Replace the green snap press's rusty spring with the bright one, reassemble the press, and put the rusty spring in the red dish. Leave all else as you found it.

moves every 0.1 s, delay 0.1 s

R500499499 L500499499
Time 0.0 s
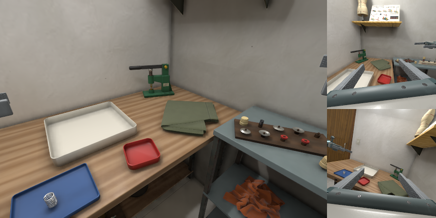C528 R573518320423507563562487577128e663570227 L429531315569507572572481433128e335579220 E487528

E510505
E535519
E567537
E595552
E607558
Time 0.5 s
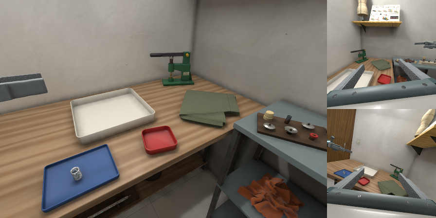C534 R588516307435507576574487565128e660568200 L445529327580507559559481422128e336577249 E498534

E599553
E572539
hold
hold
hold
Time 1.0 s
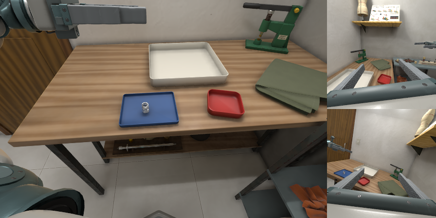C547 R612512267471507596595487529128e635563139 L490524343597507521522481404128e359572317 E522547

hold
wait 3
R499498499 L499498499
R499493499e500494500 L499493499e500494500
R499486499e500487500 L499486499e500487500
R500479499e500480500 L500479499e500480500
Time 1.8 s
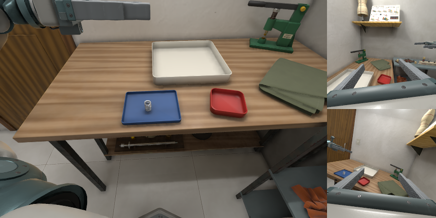C547 R612511265472507596595487528128e634564138 L491524343598507520521481404128e360572318 E522547

R500473498e500475500 L500473499e500474500
R500468498e502471502 L500468499e500468501
R499468499e502471502 L499468499e500468501
R499471499e501473501 L499471499e500472500
R499474499e499474499 L499474499e500475500
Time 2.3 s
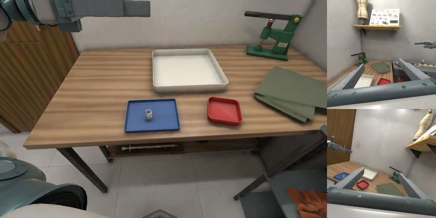C547 R612510265472507596595487528128e634564138 L491522343598507520521481404128e360572319 E522547

R499475499e499475499 L500475499e500476500
R499473499e500474500 L500473499e500474500
R500472499e500474500 L500472499e500473500
R500473499e500474500 L499472499e500473500
R500474499e499475499 L499474499e500475499
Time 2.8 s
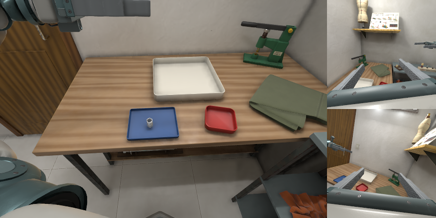C547 R612510265472507596595487528128e634563138 L491522343598507520521481404128e360571319 E522547

R499474499e499475499 L499474499e500476499
R499475499e499475499 L499475498e500476499
R499478499e497477497 L499478498e500479499
R499484498e497483497 L500485499e500485499
L500492499
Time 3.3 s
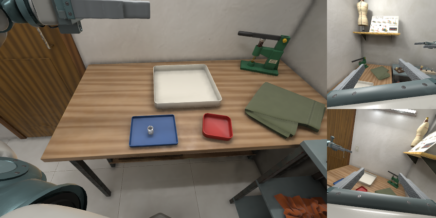C547 R612511265472507596595487528128e634564138 L491524343598507520521481404128e360572318 E522547

hold
hold
R502499507499501500460 L502501503503500501460
R504499517498501501460 L506505508506499502460
R507501534496502501460 L512511517511499504460
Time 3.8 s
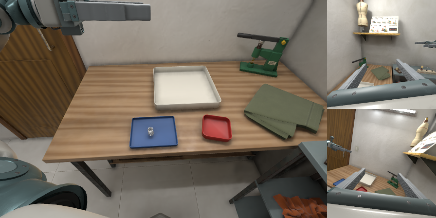C547 R613511267473508596595487528104e634562138 L492524344598508520521483404095e360572319 E522547

R510503547495504502460 L518517524516498505460
R511505557493505503465 L522520530519498506460
R510507561493505503500e539475555 L523522532520498507486
R508509563493505503500 L523522532521498507500
R507511563493505502500 L524522532521497508500
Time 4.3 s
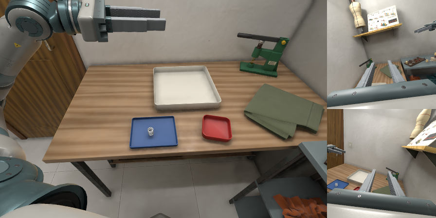C547 R617514290478517596597493524044e647550153 L501533356596510525524511403044e368577327 E522547

R505512562493506503500 L524522532521497507500
R504513562493506503500 L523521532521497507500
R502514562493506503500 L523522532521497507500
R501515562493506502500 L523521532521497508500
R499518561492506502500e511502578 L523521532521497508500
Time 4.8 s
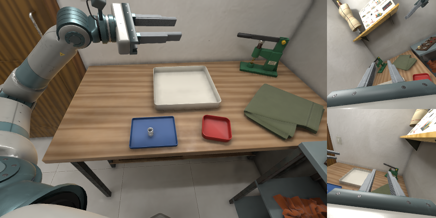C547 R619521319484527595599500517044e662549188 L512544371594512532524545414044e380586336 E522547

R498519561492506502500e505499575 L523521532522498507500
R496520560493506502500 L523521532521498507500
R495521560493506502500 L523521532521497507500
R494522559493506503500 L523521532521497507500
R493523558492506503500 L523521532521497507500
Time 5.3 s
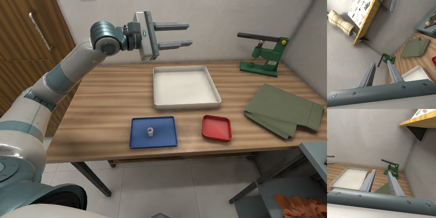C547 R618530347491538592600505508044e664549222 L523554386591510540520573435044e392593341 E522547

R492525558492505502500 L523521532521497507500
R491526557492505502500e483501560 L523520532521497508500
R489527556493505502500e480501558 L524520531521498508500
R488528555493506502500e478500555 L524520531521498507500
R486529553493506502500e475503554 L523520531521498507500e523506507
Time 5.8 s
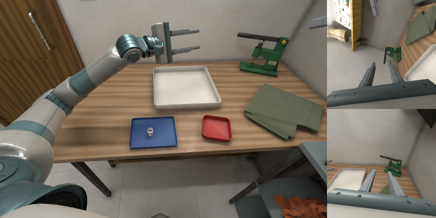C547 R614543374495549587599510499044e657550250 L534564401589507546511593464044e402598344 E522547

R486528550493505502500e474503551 L523520531521497507500e523505507
R488523541494504502500 L522518530520497507500
R491518530496503501500 L520518526518498506500
R495509517498502501500 L515512519513498505500
R497504506 L509507511509499503500
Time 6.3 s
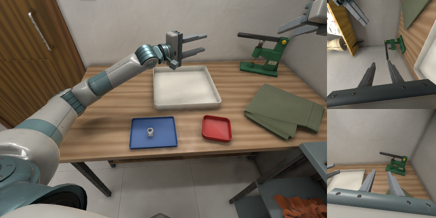C547 R609554393499557582599513492044e647551270 L545573415587501550502600495044e412600347 E522547

R499499500500501500500 L504502505
hold
hold
L500499499
hold
hold
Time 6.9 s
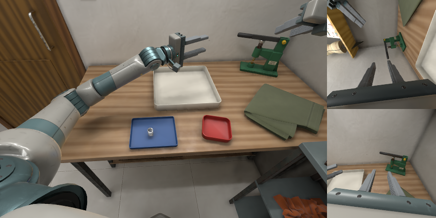C547 R608555395500558582599513490044e646551272 L546575417587500550500600500044e415601348 E522547

hold
R499498498 L499498498
L499498497
R499498498
R500498498 L500498498
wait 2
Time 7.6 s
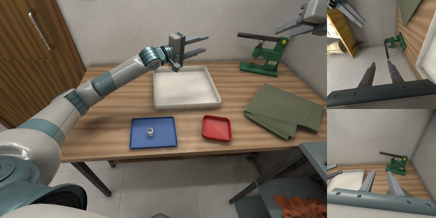C547 R608555394500558582599513490044e646551272 L546574417586500550500600500044e415601348 E522547

hold
B503502497
B511507489
B522514479
B533521469
B541526461
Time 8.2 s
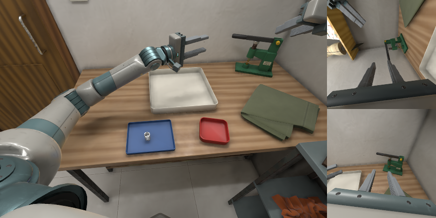C547 R609554395500557582599513490044e646551273 L546574418586500550500600500044e414601346 E522547

B546528456
B547529455
B546528456
B541525460
B533520467
